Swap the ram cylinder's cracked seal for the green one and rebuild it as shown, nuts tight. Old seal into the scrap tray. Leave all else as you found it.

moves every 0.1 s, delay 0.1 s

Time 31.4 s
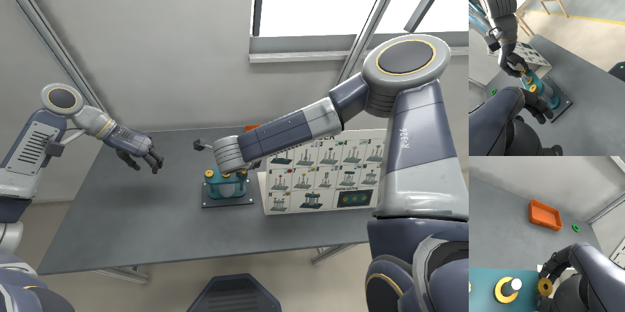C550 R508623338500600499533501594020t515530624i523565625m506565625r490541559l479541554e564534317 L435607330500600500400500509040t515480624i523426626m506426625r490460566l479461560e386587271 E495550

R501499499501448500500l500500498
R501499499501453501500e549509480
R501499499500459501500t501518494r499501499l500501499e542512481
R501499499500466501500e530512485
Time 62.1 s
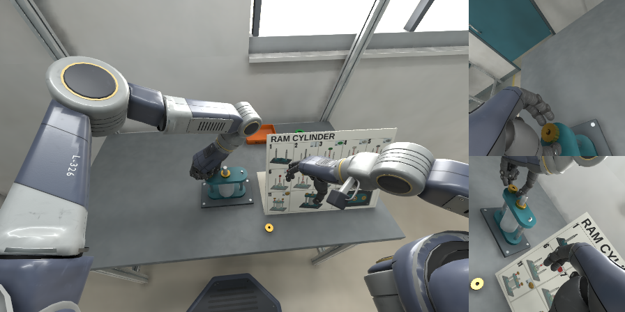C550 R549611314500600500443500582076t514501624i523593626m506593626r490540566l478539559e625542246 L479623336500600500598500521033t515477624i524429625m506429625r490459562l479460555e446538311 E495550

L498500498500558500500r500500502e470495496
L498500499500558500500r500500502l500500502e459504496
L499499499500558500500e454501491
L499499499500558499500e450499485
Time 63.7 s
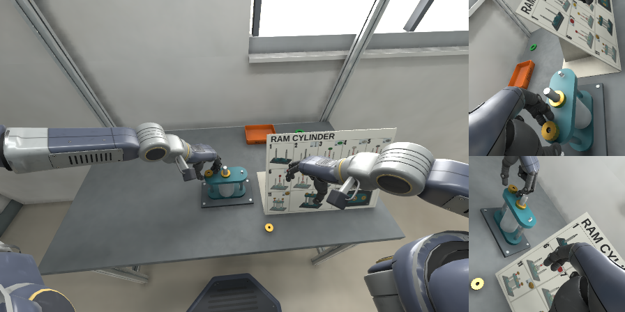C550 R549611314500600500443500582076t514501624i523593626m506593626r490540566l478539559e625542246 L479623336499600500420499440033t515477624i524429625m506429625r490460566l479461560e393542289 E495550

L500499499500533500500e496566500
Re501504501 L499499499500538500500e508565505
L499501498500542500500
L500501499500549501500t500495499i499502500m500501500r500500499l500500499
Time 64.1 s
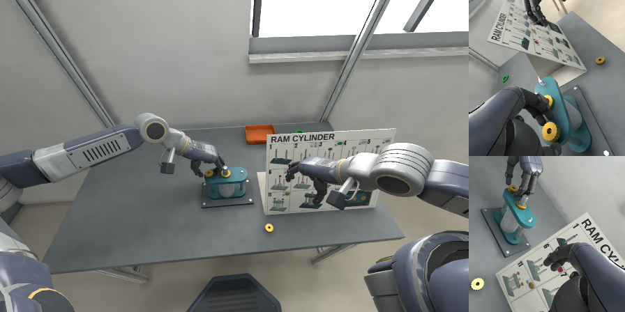C550 R549611314500600500443500582076t514501624i523593626m506593626r490540566l478539559e625543246 L479623336500600500401500484033t515477624i524429625m506429625r490460566l479461560e391568288 E495550

L501500499500556501500t501489498i499504499m500504499r500500497l500500497
L502500499501559501500t501484496i499507498m500506498l501500497e546495536
L501499499501553501500t501484496i499508498m500508498r500500497
L501498499500532501500i500507499r500500497l501499498
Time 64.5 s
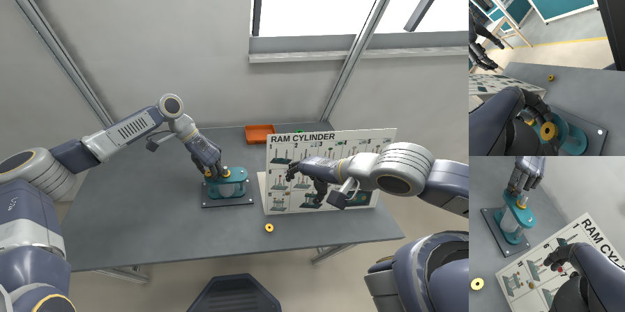C550 R549611314500600500443500582076t514501624i523593626m506593626r490540566l478539559e625543246 L479623336501600500427500568021t516470623i523434624m506433624r490460563l479461557e411572303 E495550

Lt500485496m500506499l500500498
Lt500484495r500500497l500500498
L500499498501495501500t500483495i499506499m500507498l500500498
L500499499501474501500r500499497l500499498e478499488
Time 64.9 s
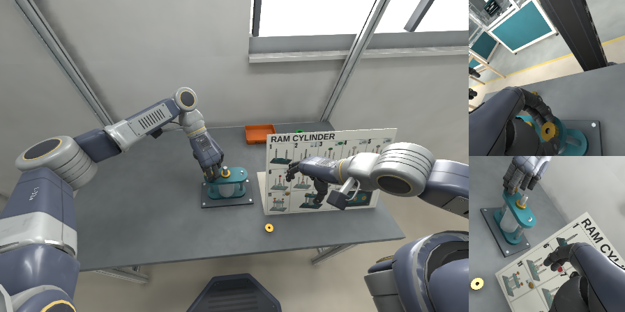C550 R549611314500600500443500582076t514501624i523593626m506593626r490540566l478539559e625543246 L479623336501600499440501580020t517470623i524435624m506434624r490460560l479460555e414571305 E495550

L500499499501453501500t500483495l500499498
L500499498501443501500r500499498l500499498e456504467
L500499499501443500500
L500499499501450499500e470490473
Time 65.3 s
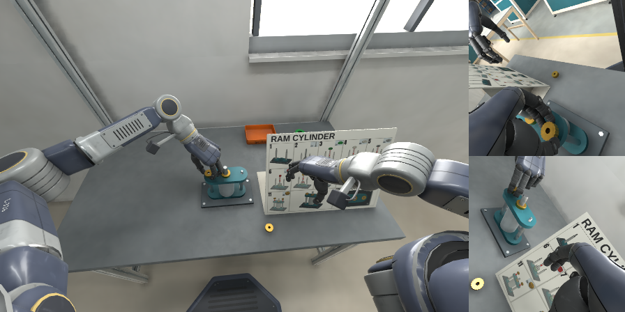C550 R549610314500600500443500582076t514501624i523593626m506593626r490540566l478539559e625543246 L479623336499600500405499532020t516470623i524435625m506434624r490459557l478459552e400572296 E495550

L500499500500455499500r499499499l500499499e478476481
L500499500500459499500
L500499500501464499500e494471495
L500499500500468500500i499507498r500498499e499465501
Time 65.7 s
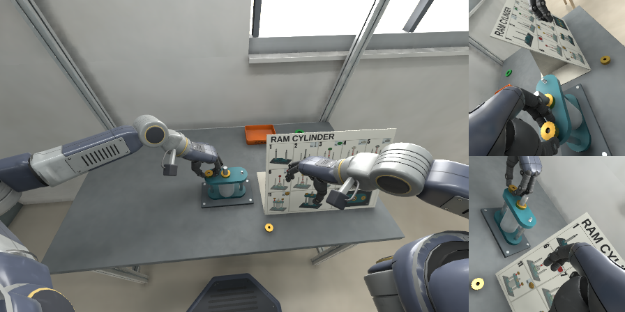C550 R549611314500600500443500582076t514501624i523593626m506593626r490540566l478539559e625543247 L479623336500600500407500464020t516469623i524435625m506434625r490458556l478458551e389565287 E495550

L500500500500469500500
L500500500500467500500
L499500500500466500500
L499499500500465500500e513507515
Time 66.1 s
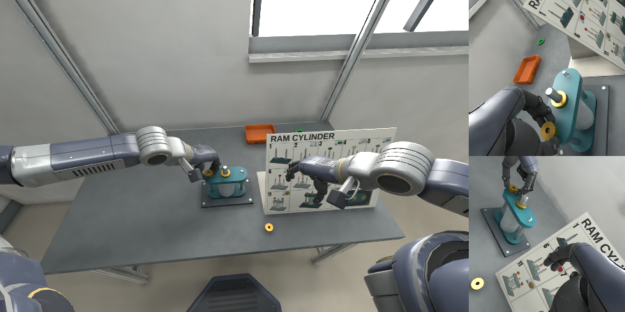C550 R549610314500600500443500582076t514501624i523593626m506593626r490540566l478539559e625543247 L479623336500600500435500424020t516469623i524435625m506434625r490457555l478458551e390554288 E495550

L499499500500461500500
L499500500500453500500e532513529
L499500500500446500500
L499499501500443500500e550513534
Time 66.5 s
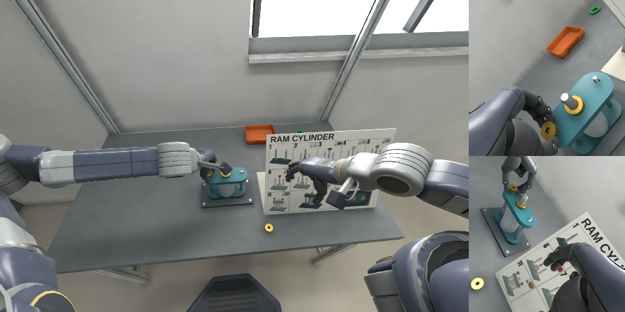C550 R549611314500600500443500582076t514501624i523593626m506593626r490540566l478539559e625543247 L479623336500600500500500400020t516469623i524435625m506434625r490457555l478458551e404561301 E495550

L498500500500443501500e552510529
L498500499500443501500e554490525
L498500499499442501500e552467519
L497500499499442501500e548460512
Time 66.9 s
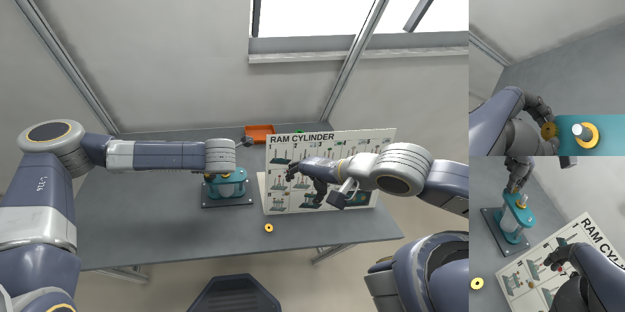C550 R549611314500600500443500582076t514501624i523593626m506593626r490540566l478539559e625543246 L479623336501600500568500427020t516470624i524436625m506434624r490457555l478458551e421561309 E495550

L497500498499442500500e542461505
L497500498499442500500e539467501
L497499498499449500500t501490497i499504499m500504499e530477499
L498499498500468499500t500498500i500501500m500501500
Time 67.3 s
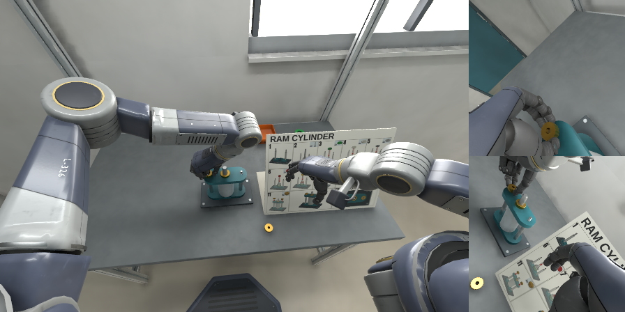C550 R549611314500600500443500582076t514501624i523593626m506593626r490540566l478539559e624542246 L479623336500600500600500506020t516470624i524436625m506435624r490457555l478458551e440545312 E495550

L498499498500485499500t500501500i500499500m500499500e504499500
L498500498499494499500t500502500i500497500m500497500
L499500498t500502500i500496500m500496500
hold
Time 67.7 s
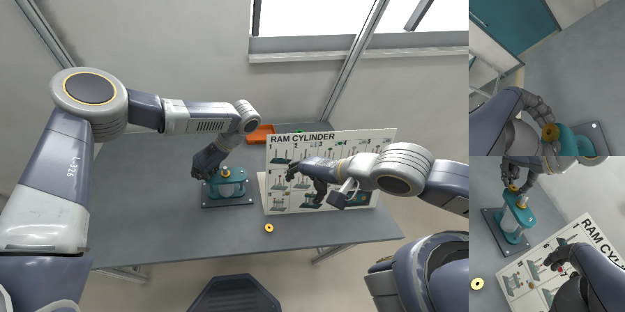C550 R549611314500600500443500582076t514501624i523593626m506593626r490540566l478539559e625542246 L479623336500600500593500536025t516473624i524434625m506433625r490457555l478458551e444542312 E495550

Lt500501499
L499500499500509500500
L499500499501532500500t500501500
L499499499501551500500t500502500i500499500m500499500r500501502l500501501e492480494
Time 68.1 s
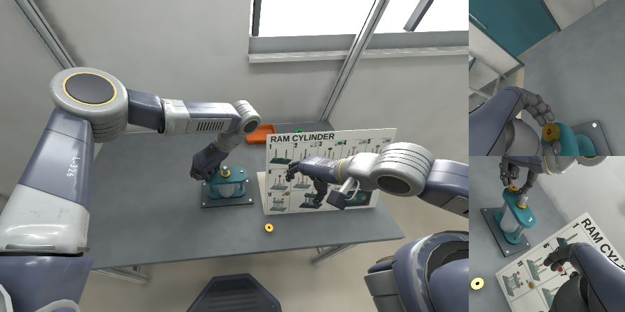C550 R549611314500600500443500582076t514501624i523593626m506593626r490540566l478539559e625543246 L479623336500600500595500531029t516475624i524431625m506430625r490457555l478458551e444542312 E495550

L500499498500557500500i500498500r500502506l501502505
L499499498499558500500t499502500r500502504l500502504
L499499499500558500500t499501501r500502506l501502506e466489491
L499500499500558500500r500501505e454500490
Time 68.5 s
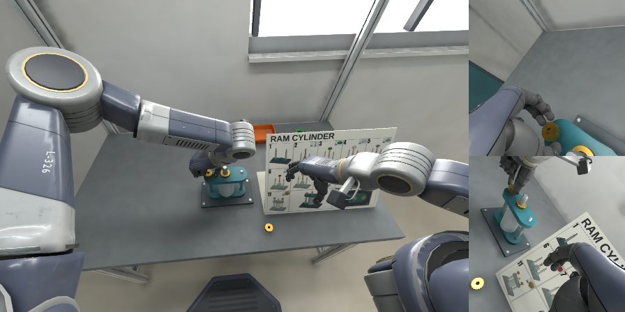C550 R549611314500600500443500582076t514501624i523593626m506593626r490540566l478539559e625542246 L479622336500600500587500451032t515477624i524430625m506429625r490459560l478460554e437534309 E495550

L499500498500558500500r500501505l501500504
L499500498500556499500r500500502l500500502e443503478
L499499498500551499500r500500501
L499499499500547499500
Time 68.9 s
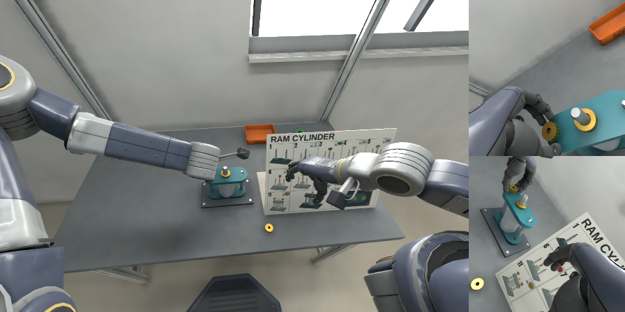C550 R549611314500600500443500582076t514501624i523593626m506593626r490540566l478539559e625543246 L479623336499600500518500402033t515477625i524429625m506429625r490460566l479461559e416534303 E495550

L499499500501540499500e463507477
L499500500501532499500e470513482
L499500500500529499500e479509485
L498500500499528500500e484507488
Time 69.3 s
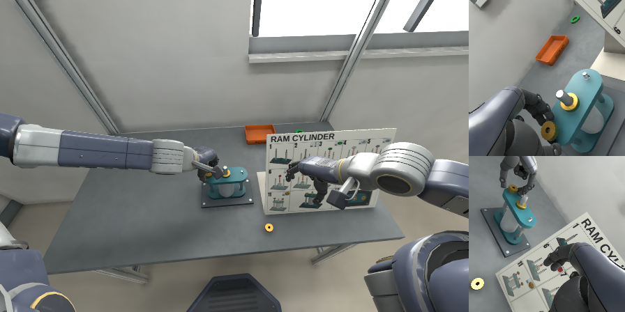C550 R549611314500600500443500582076t514501624i523593626m506593626r490540566l478539559e625543246 L479623335499600500457500409033t515477625i524429625m506429625r490460566l478461560e400536293 E495550

L498499500500527500500e485513490
L499499500500526499500e487518493
L499499500500526499500e486527494
L500499500501526500500e487541496
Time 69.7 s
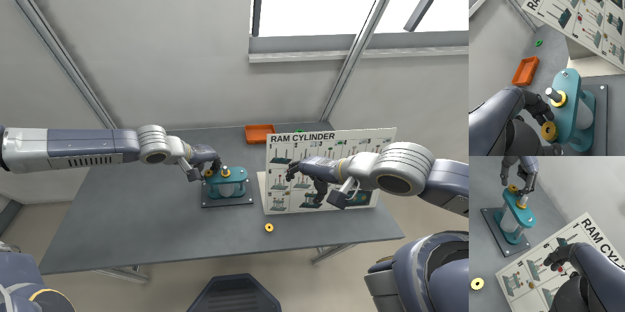C550 R549611314500600500443500582076t514501624i523593626m506593626r490540566l478539559e625542246 L479623336500600499425499434033t515477625i524429625m506429625r490460566l478461560e393541289 E495550

L500500499501528500500e491556498
L500500499500535500500e500567501
L499500499500540500500e512559508
L499501499500545501500t500497499i500499500
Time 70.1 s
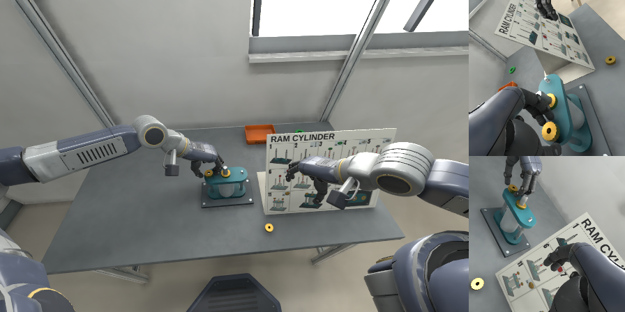C550 R549611314500600500443500582076t514501624i523593626m506593626r490540566l478539559e625543246 L479623336500600500404500473033t515477625i524429625m506429625r490460566l478461560e390564288 E495550

L500500500501552501500t501491498i499502500m500503499r500500499l501500499
L501499499501557500500t501486497i499505499m500505499r500500497l501500497
L501500499500559501500t502483496i499508499m500507498e548492536
L501499499500548501500t501485496i499507499m500507498r500500497l501500497
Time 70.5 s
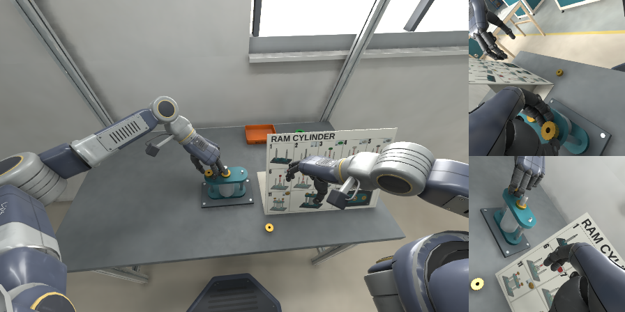C550 R549611314500600500443500582076t514501624i523593626m506593626r490540566l478539559e625542246 L479623336501600500417501556022t516470623i523433624m506432624r490460564l479461558e408572301 E495550

L502499499500525501500t500485496i499506499m500507498r500500497l501499497
Lt499484495i500506499m500507498
Lt498483495r500500497l500500498
L501499498501489501500l500500498
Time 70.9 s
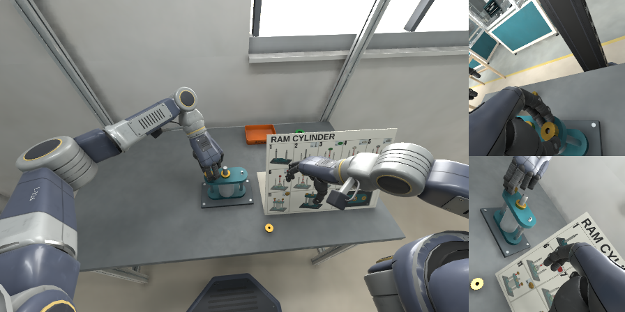C550 R549611314500600500443500582076t514501624i523593626m506593626r490540566l478539559e625542246 L479623336501600499440501580020t518469624i523435625m506434624r490460561l479460555e414571305 E495550

L501500499501466501500r500499497l500500498e472504483
L500500499501449501500i499504499l500499498
L500499499501443500500e457502467
L501499499501445500500r499499499l500499499
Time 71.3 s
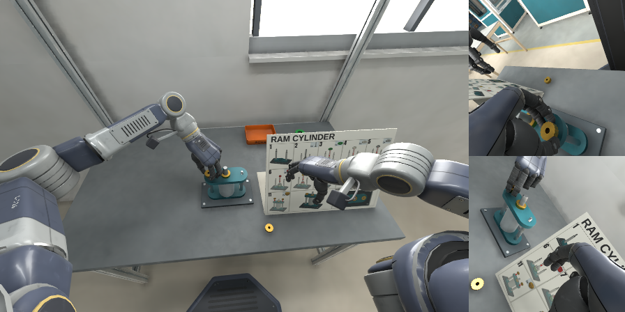C550 R549611314500600500443500582076t514501624i523593626m506593626r490540566l478539559e625543246 L479623336499600500407500537020t516469624i524435625m506433624r490459557l479460552e399573294 E495550

L501499500501450500500t499489497i499502500m500505499l500499499e471482475
L501499501501454499500t499490497i499502499r500499499e481453486
L501500501500461499500r500499499e492438495
L500500501500469499500t500487496i499504499m500506498r500498499
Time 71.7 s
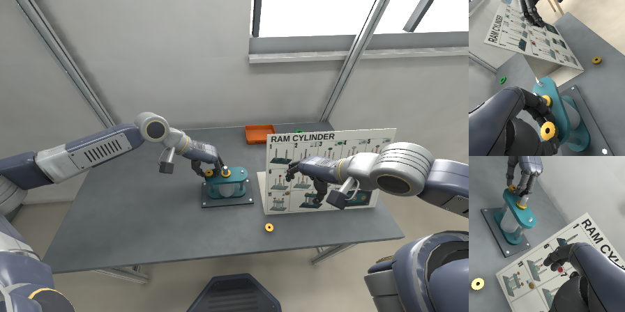C550 R549611314500600500443500582076t514501624i523593626m506593626r490540566l478539559e625543247 L479623336499600500404499472021t516469624i524435625m506433625r490459557l478459551e390563288 E495550

L499500501501473500500t500485495m500507497e509456503
L499500501501473500500t501483494i499505498m500508497
L499500500500472500500i499505498e513478507
L499500501500470500500
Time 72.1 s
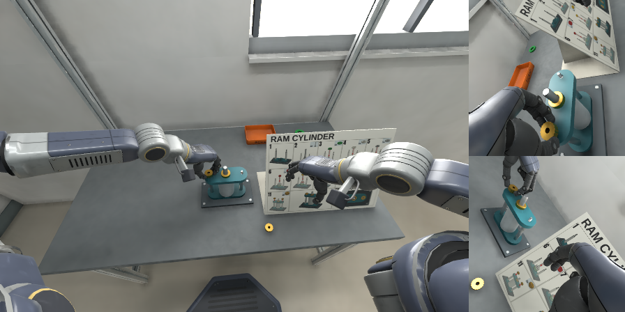C550 R549611314500600500443500582076t514501624i523593626m506593626r490540566l478539559e625542247 L479623335500600500425500434020t516469623i524435625m506433625r490457556l478459551e392543289 E495550

L499500501500469500500t500487496i499504499m500507498
L499499501500468500500t500485495i499506499m500509497e512512515
L499499501500459501500
L499500501500449501500e536513532
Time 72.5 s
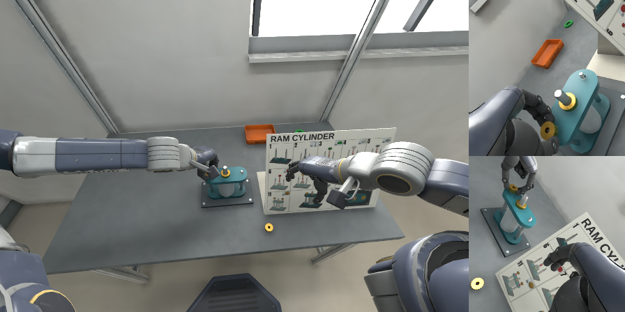C550 R549611314500600500443500582076t514501624i523593626m506593626r490540566l478539559e625542247 L479623335501600500462500407020t516469623i524434625m507433625r490457556l478459551e396545293 E495550

L498500501500443500500
L498499501500442500500e552514531
L497500500500442501500
L497500499499442501500e550499519
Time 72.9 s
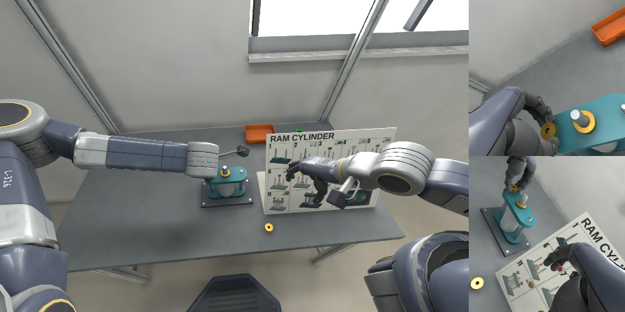C550 R549611314500600500443500582076t514501624i523593626m506593626r490540566l478539559e624542246 L479622336501600500541500409020t516469624i524435625m507434625r490457556l478459551e414551306 E495550

L497500498499442501500t500482495i499504499m499507498e550474512
L497500498499442501500e549467506
L497500498499442500500e541475502
L497500498499443500500t500485495i499503499m500506498e531485500
